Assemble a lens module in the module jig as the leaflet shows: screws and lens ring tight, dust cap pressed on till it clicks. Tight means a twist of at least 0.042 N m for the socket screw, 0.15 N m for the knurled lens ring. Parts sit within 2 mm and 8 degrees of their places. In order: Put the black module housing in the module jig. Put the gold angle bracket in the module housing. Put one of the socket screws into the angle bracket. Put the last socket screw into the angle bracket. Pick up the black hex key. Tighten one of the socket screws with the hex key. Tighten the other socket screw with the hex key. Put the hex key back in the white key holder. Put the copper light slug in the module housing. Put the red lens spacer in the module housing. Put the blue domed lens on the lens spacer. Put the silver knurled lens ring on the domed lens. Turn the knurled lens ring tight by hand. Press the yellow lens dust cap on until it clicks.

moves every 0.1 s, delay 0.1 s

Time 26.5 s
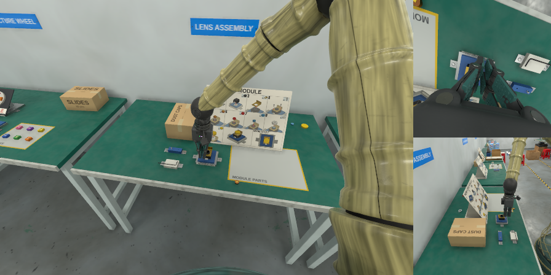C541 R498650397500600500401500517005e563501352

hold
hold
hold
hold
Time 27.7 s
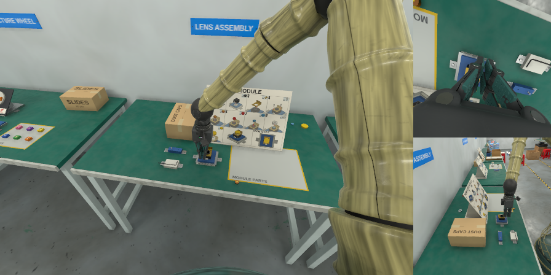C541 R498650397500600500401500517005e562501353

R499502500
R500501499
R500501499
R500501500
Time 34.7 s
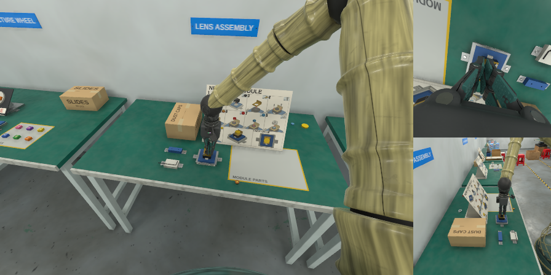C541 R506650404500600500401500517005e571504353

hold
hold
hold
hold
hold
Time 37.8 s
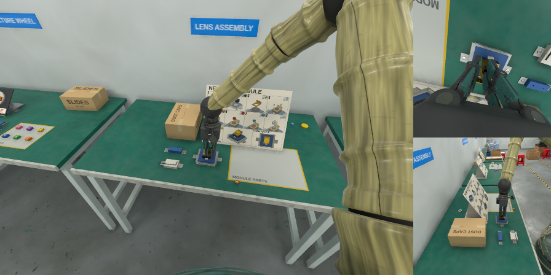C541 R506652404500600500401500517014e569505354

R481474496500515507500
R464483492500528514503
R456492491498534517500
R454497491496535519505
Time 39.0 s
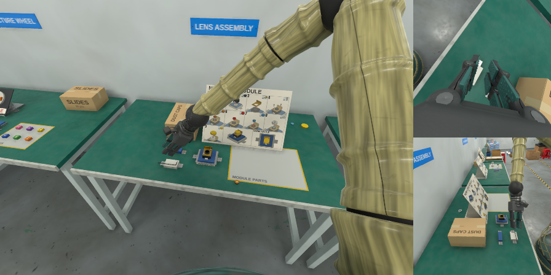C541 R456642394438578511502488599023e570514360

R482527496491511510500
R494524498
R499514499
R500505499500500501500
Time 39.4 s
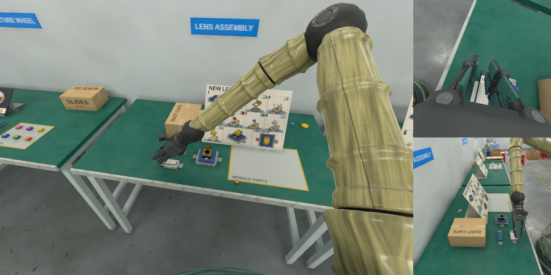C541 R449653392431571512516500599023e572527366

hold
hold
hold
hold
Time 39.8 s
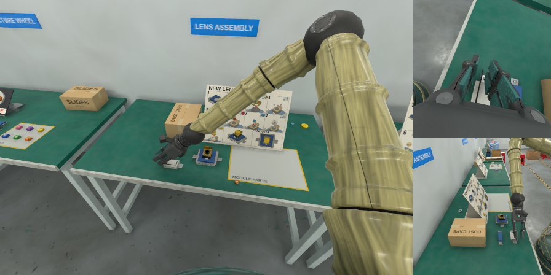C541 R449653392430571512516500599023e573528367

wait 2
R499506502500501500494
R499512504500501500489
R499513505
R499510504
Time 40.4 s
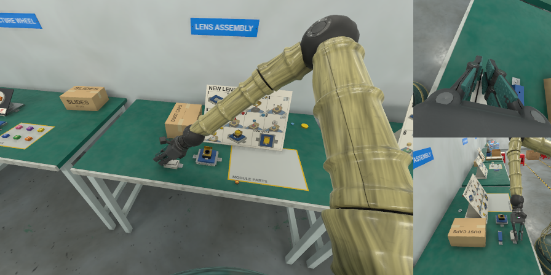C541 R449657394430571512517500598012e572531368

R500505501
R500501500
hold
R500500500500500500489
hold
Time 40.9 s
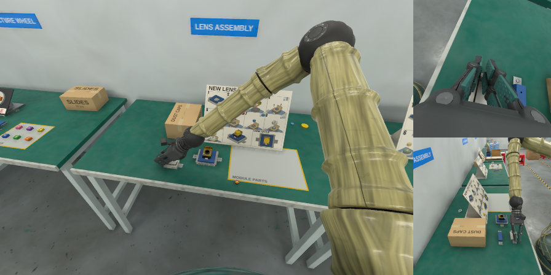C541 R449659394430571512517500598012e572532369

hold
hold
hold
hold
R499486500
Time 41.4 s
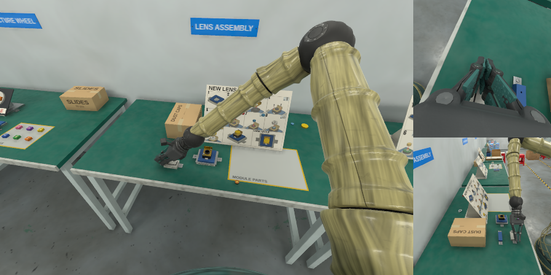C541 R449659394430571512517500598002e572532369

R500472500500500499500
R505459500500500495500
R509455501499500490500
R515468502497500482500
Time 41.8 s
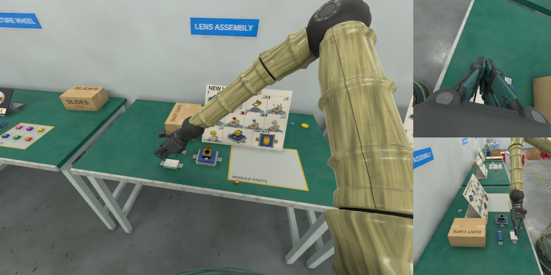C541 R451643395435575512517500598002e568514360

R521486504495500475500e435438461
R525497506495500471500
R528500507495500470500
R529500506495500470500
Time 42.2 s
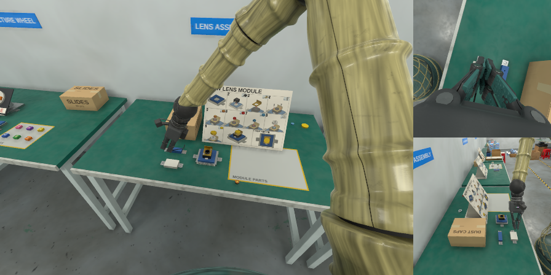C541 R462639397468595505517500599002e541492345

R528501506495500470500
R528501506496500469500
R528501506496500469500
R528500506495500470500
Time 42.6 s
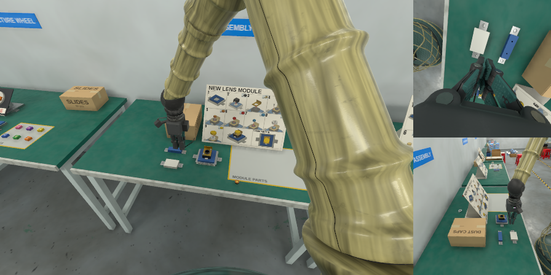C541 R474639400511599498517500599002e511491334

R528500505495500470500e453522496
R528500505495500470500e471526509
R527501506495500470500e484530519
R525510506495499472500e490537525
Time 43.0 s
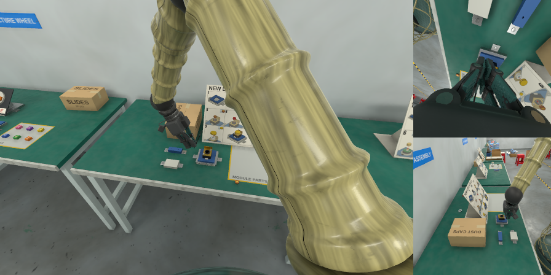C541 R486639402551585491517500598002e499501337

R521521505496499476500e493542528
R513526503498500485500e499537526
R505525501499500494500e502525519
R502516499e500513509
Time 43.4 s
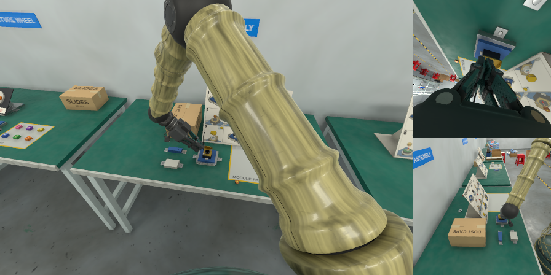C541 R492648403570571488517500599002e498515347

R500506499e499504502
Re500501500
hold
hold
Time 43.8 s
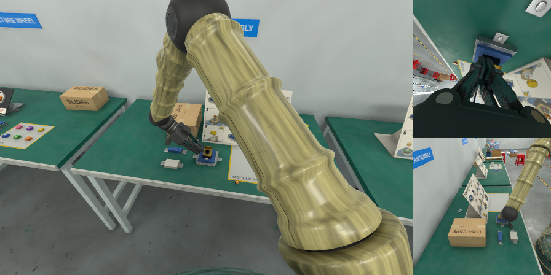C541 R492650403569571488517500599002e498516348

hold
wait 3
R500501500
R500502500
R500503501
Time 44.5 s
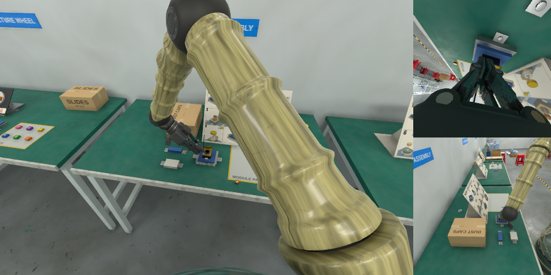C541 R492650403569571488517500599002e498516348

hold
R499501500
R499501500
hold
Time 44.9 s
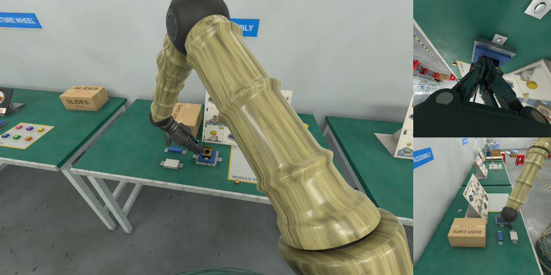C541 R492651404569571488517500599002e497517349

R499500499
R500500498
hold
R501501499
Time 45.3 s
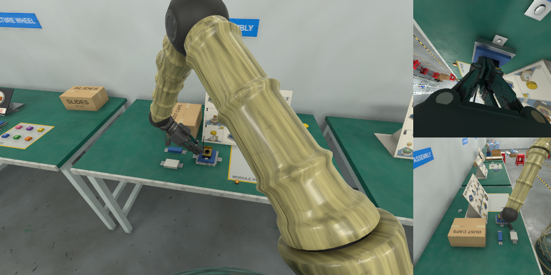C541 R492651403570571488517500599002e497517348

R502501500
hold
R500500501
hold
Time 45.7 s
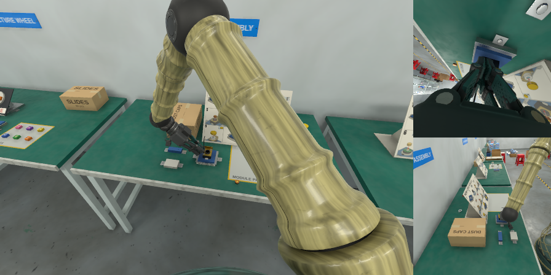C541 R493651403569571488517500599002e497517349

R499501500
hold
hold
R500501500
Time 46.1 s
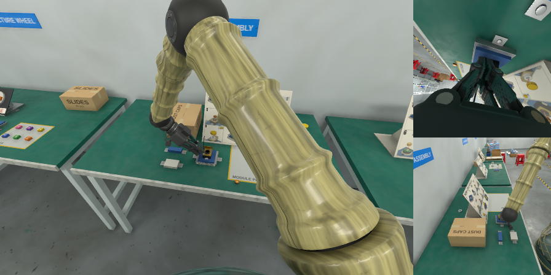C541 R492652404570571488517500599002e497518349

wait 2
R496499500500500500522
R492495501502501501534
R489484503509508505500
R488473504516516510523
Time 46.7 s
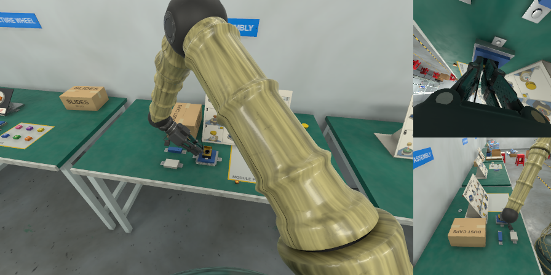C541 R490650404568572488519498598032e497515347

R492470503519522513500e519464486
R495474503520525515500e523463485
R497476504519528516500e524465484
R497476503518529516504e525467484
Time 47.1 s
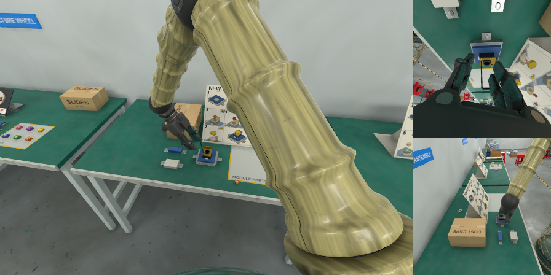C541 R487639406549587492553478582042e505500340

R499476503515530516500e527469485
R502478503513532516500e528473487
R511485502509534515500e531478492
R519492500506535514500e534483497
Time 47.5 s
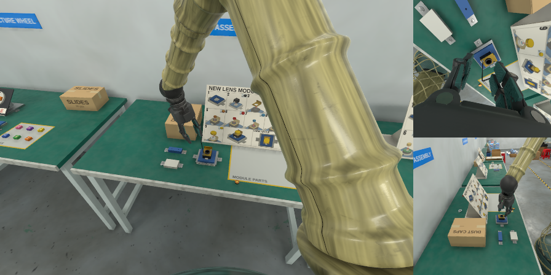C541 R487629407524597495588481543046e517488334

R524497500503535512500
R524499500501532511500
R518499500500524508500
R511499500499516505500
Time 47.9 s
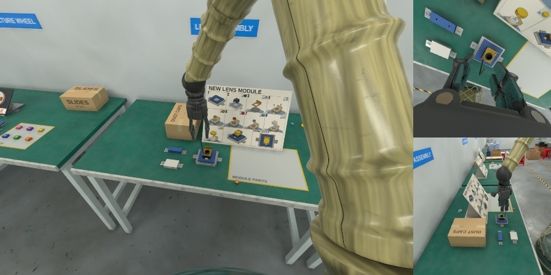C541 R497628407503600493600497494046e530484334

R505499499499508502500
hold
R500500500500500500500
hold
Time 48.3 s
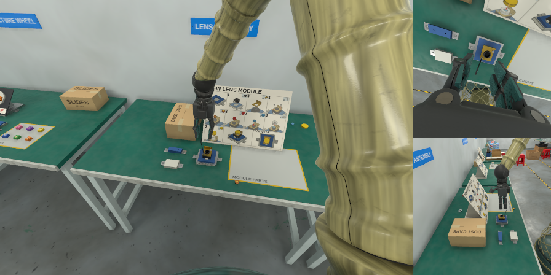C541 R499627407499600492599500483046e532483334

hold
hold
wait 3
R498500496504500498500
R496500492508500496495
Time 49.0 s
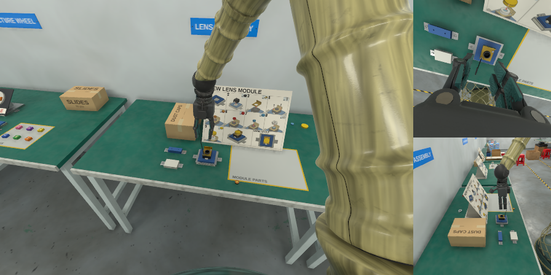C541 R499628407499600492599499483046e530483333

R493500487513500493500
R492500485515499492500
R495500490510499494500e475493478
Re507497499
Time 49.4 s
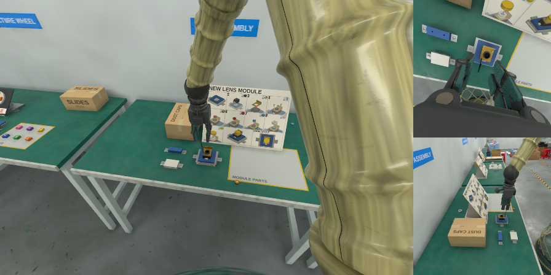C541 R496628402509599511598493484041e516478322

Re522498509
Re526499511
Re527500511
Re526501511
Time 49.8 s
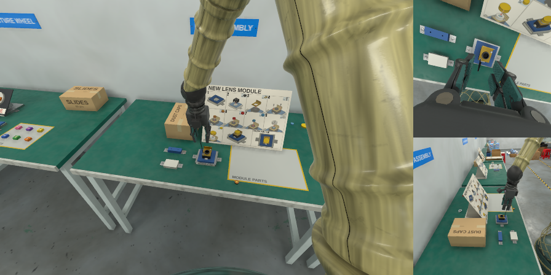C541 R496628401510599512598492483041e525478326

R499501498503500499495e511500503
R497504493509500496500e474496485
R494506489511500494492e453496476
R495509492508500496500
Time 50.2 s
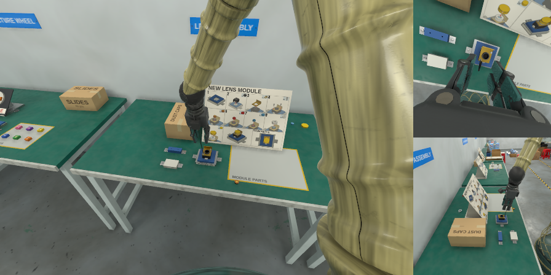C541 R495629399513597520598490483033e518477322

R500512499503500498497
R504509502
R502503501500500500474
hold
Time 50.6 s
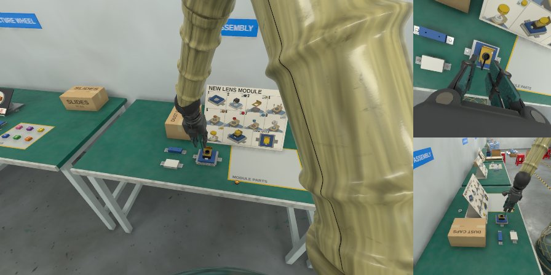C541 R495633399516596524598488482023e513479321

hold
hold
hold
hold
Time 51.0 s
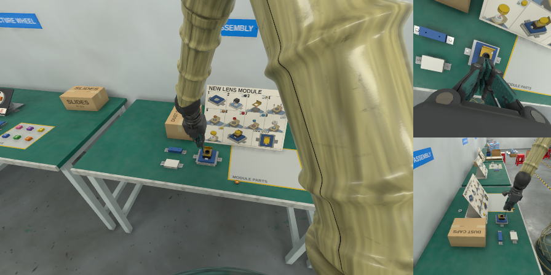C541 R495633399516596524598488482002e513479321

hold
hold
hold
hold
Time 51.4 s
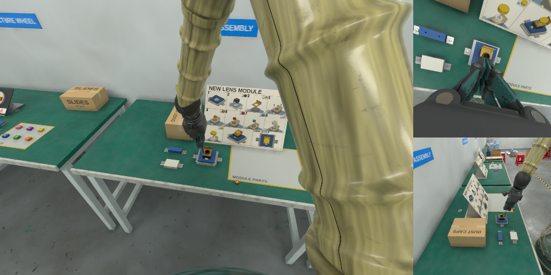C541 R495633399516596524598488482002e513479321

R504499503498520507500
R508499506496541514500
R511500508495549516500e530503518
R510500507494550514500e526505516
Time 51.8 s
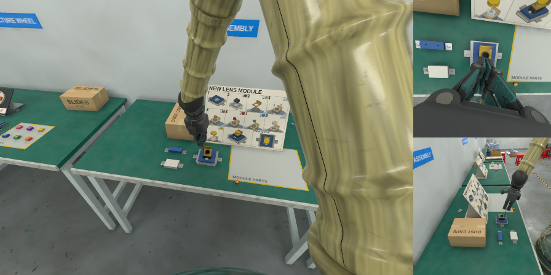C541 R497632400511598515584499446002e521479326

R508501506493550511500e517507514
R507501505492550509500e507506510
R504501501495550505500e489503500
R502501497499550501500e471501490
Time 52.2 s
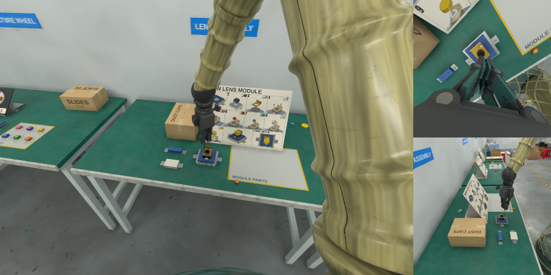C541 R501633403500600500523500403002e525482330

R499500495500550499500
R498500495500550499500
R498501496500547499500
R498500496500545500500e469505488
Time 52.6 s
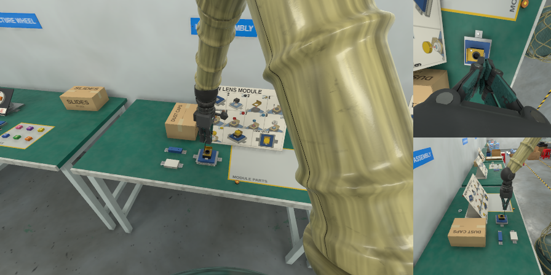C541 R501633401500600500450500414002e508483323

R497500497500544500500e482503493
R497500498500543499500e494501497
R497500499500535499500e496501498
R499500499500518500500
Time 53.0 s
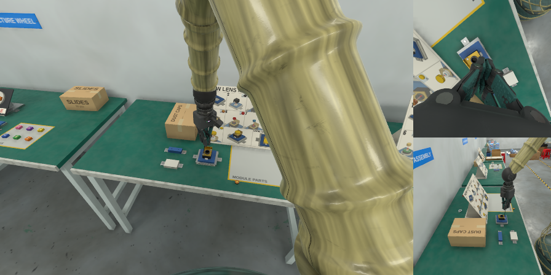C541 R499633400500600500407500462002e503484321

hold
R500500500
hold
hold
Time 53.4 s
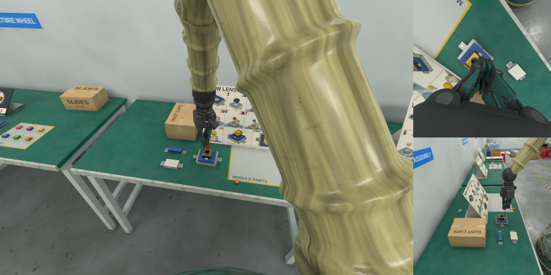C541 R499633400500600500404500471002e502484321

hold
R500501500
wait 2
R500501500500500500514
hold
